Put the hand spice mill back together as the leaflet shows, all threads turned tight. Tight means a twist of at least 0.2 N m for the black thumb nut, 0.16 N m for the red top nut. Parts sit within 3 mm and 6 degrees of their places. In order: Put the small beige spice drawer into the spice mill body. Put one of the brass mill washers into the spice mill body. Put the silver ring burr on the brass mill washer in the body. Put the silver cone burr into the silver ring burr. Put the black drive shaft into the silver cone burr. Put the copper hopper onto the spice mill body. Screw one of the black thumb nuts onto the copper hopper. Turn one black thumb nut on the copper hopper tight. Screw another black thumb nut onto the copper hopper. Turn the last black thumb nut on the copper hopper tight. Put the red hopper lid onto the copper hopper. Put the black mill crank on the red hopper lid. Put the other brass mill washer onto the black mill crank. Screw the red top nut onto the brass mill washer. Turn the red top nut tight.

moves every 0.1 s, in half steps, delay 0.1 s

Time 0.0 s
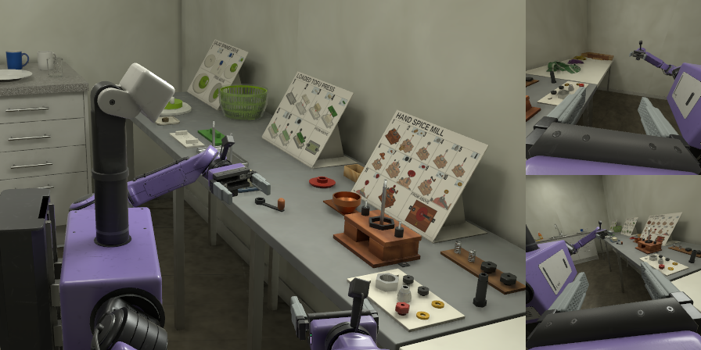C518 R527636511487507599599496513094e461661428 L494642650550507413413507451094e391670682

hold
R500496500 L500496500
R500486500e500486500 L500486500e500486500
R500472500e500472500 L500472500e500472500
R500456500e500456500 L500456500e500456500
R500442500e502446501 L500442500e502446501
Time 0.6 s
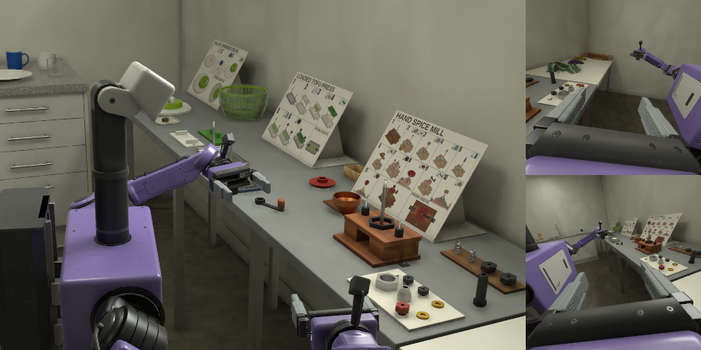C518 R527634511487507599599496513094e461660428 L494640650550507413413507451094e391669682

R500432500e503438499 L500432500e504440502
R500432500e502438501 L500432500e502438501
R500434500e500438500 L500434500e500438500
R498434499e500438500 L500436500e500438500
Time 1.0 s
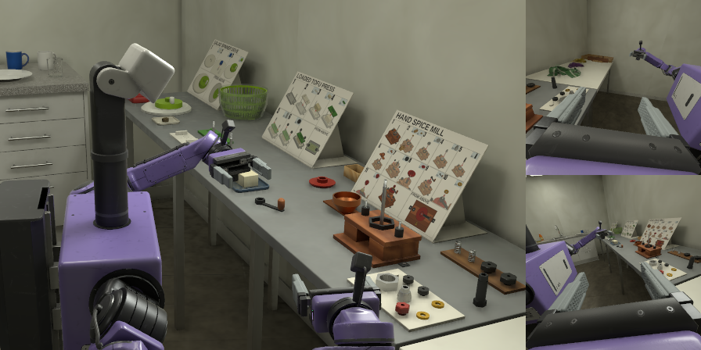C518 R527624511487507599599496514094e461651428 L494630650550507413413507451094e391660682

R498436499e500438500 L500438500e500438500
R500440500e500440500 L500440500e500438500
R500440500e500440500 L500440500e500438500
R500440500e500440500 L500440500e500438500
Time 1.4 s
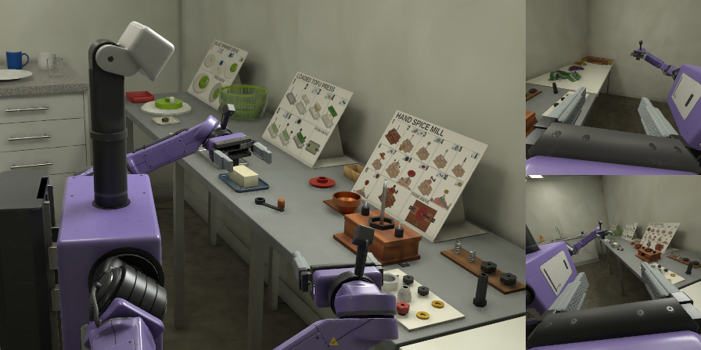C518 R527614510487507599599496514094e461641428 L494621650550507413413507451094e392650682

R500440500e498440499 L500440500e498440499
R500440500e500440500 L498440499e498440499
R500442500e500440500 L498442499e498442499
R500448500e498444499 L500448500e498444499
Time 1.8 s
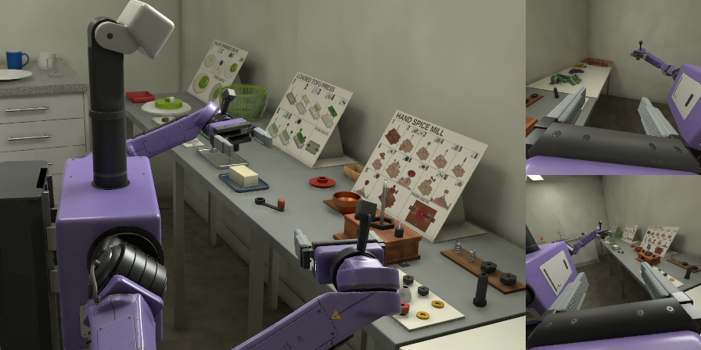C518 R527605511487507599599496513094e461632428 L494611650550507413413507451094e391640682

R500460500e496450500 L500460500e496450498
hold
hold
L500496500
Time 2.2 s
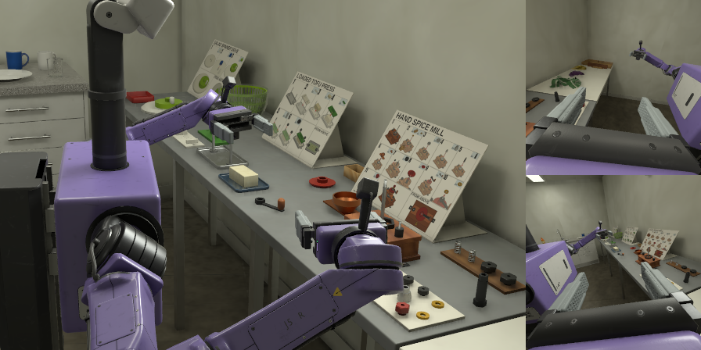C518 R527598511487507599599496514094e460623428 L494604650550507413413507451094e391632682

R500498500
hold
hold
hold
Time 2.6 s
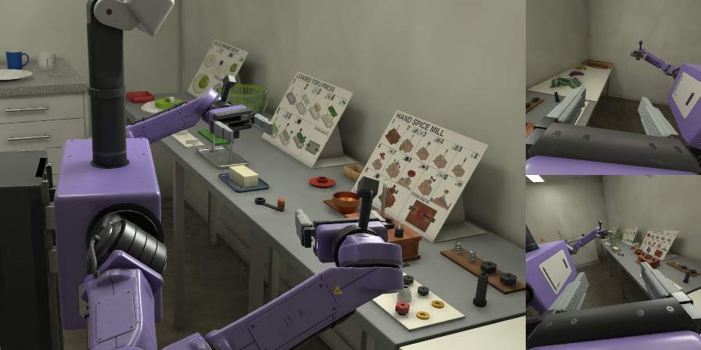C518 R527598511487507599599496514094e460623428 L494604650550507413413507451094e391632682

B500500501
B500500506
B500500515
B500500525
L498500504 B500500533
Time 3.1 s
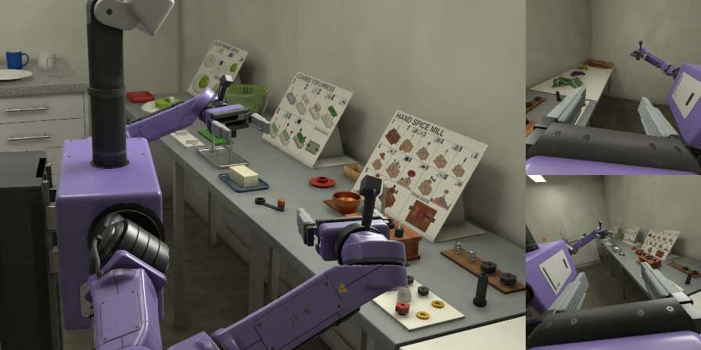C518 R528598513484507599599496516094e462623428 L492604652552507415414507449094e389632681

R501498503 B500500541
B500500548
R501500503 B500500556
B500500562
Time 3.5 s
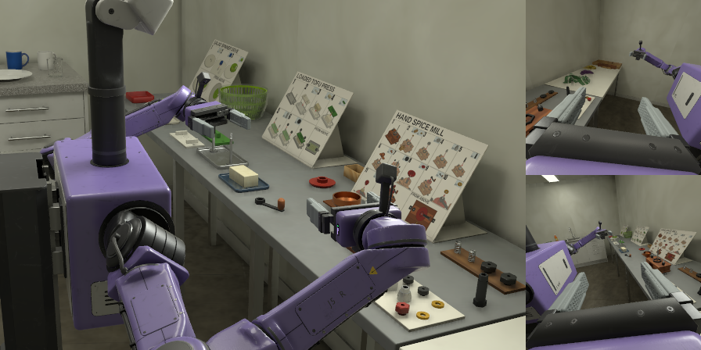C518 R532597526473507596596496527094e476623434 L480604660561507421421507439094e376632678

L497500501 B500500569
B500500574
B500500579
R499498502 B500500583
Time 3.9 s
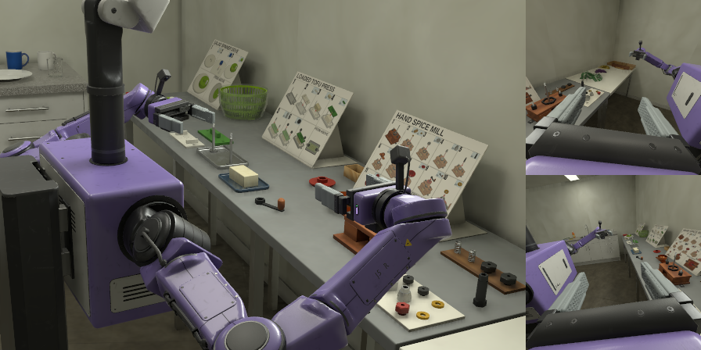C518 R535598549455507589589496545094e497623446 L458604670575507435434507425094e354632667

B500500586
B500500589
B500500590
B500500591
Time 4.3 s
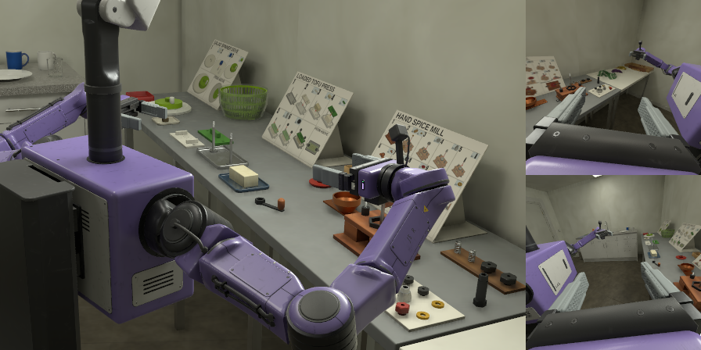C518 R533598577435507576576496565094e521623468 L430604676589507454454507411094e329632649

B500500591
B500500590
B500500588
B500500585
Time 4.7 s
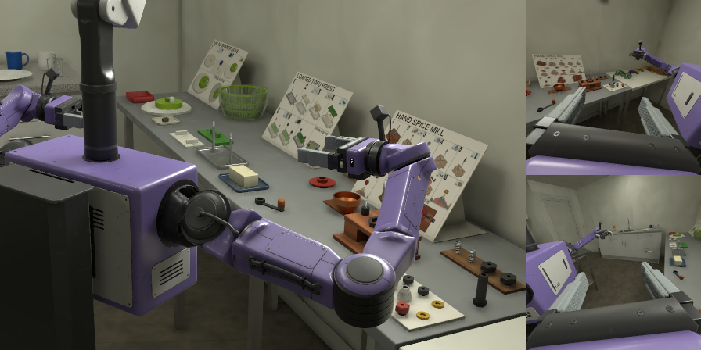C518 R523597608417507555555496584094e543623504 L396604675598507481480507402094e305632617

B500500582
B500500577
B500500572
B500500566
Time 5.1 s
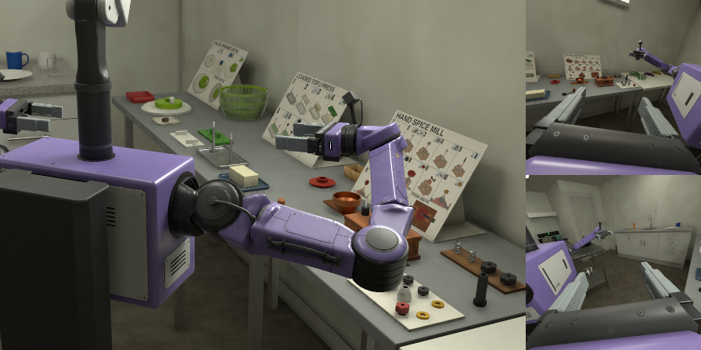C518 R509597630407507535535496594094e551623532 L370604667600507502502507400094e294632591

R501500498 B500500560
B500500553
B500500545
L502500501 B500500537
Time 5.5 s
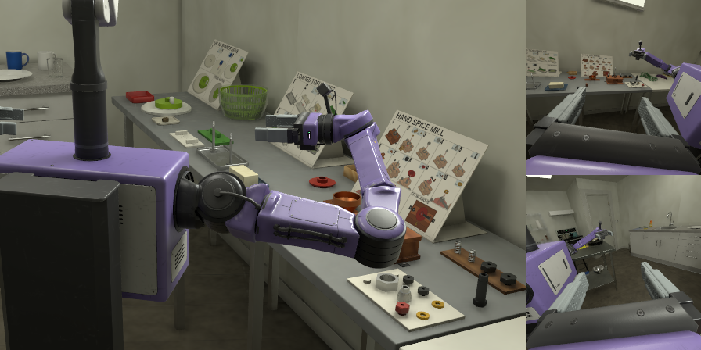C518 R498597641403507522522496597094e553623548 L355604659598507516516507401094e291632576

R503500499 B500500529
B500500521
R503500499 L502498501 B500500512
R503500499 L504498502 B501500504
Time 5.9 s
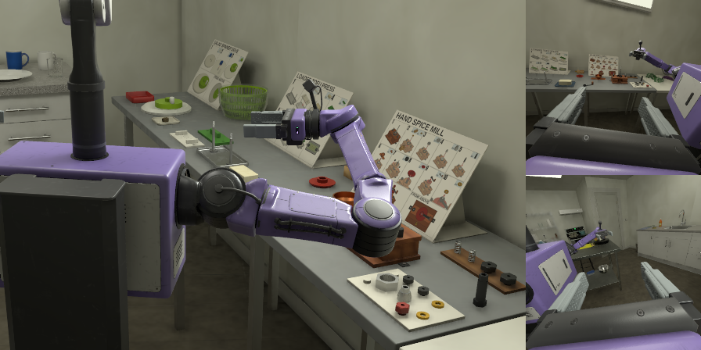C518 R491597647401507515515496599094e553623560 L348604654597507524523507403094e289632565

B506500500
L502500501 B515500499
B524500499
B532500500
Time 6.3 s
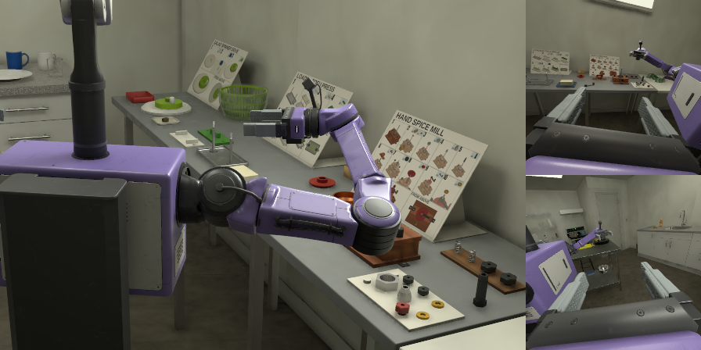C518 R492597651401507515514496599094e553623566 L348603658597507524523507403094e289632569

B540500500
B547500500
B554500500
B560500501
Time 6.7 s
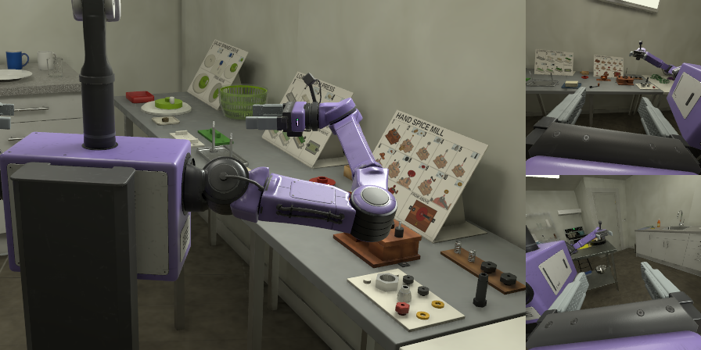C518 R493597667401507515514496599094e554623578 L349604674597507524523507403094e290632581

B566500501
B570500501
B573500500
R500500500 B575500500
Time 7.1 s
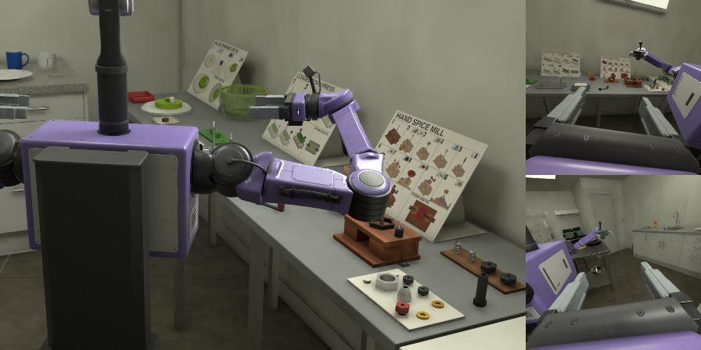C518 R495597697401507514514496599094e556623611 L351604704597507524524507403094e293632613

B577500500
B578500501
B578500501
B576500501
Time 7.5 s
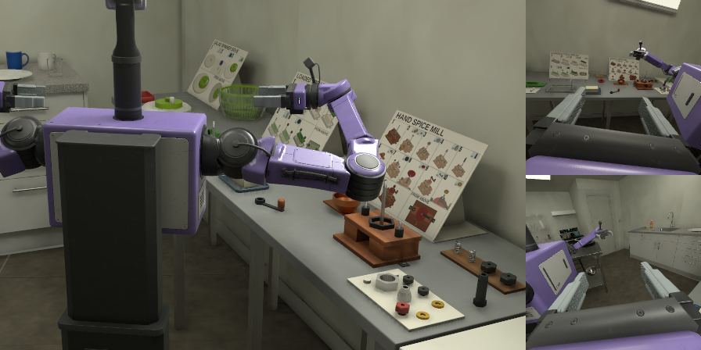C518 R497597724401507514514496599094e558623634 L353604731597507524524507403094e294632636

B574500501
B570500501
B566500500
B561500500
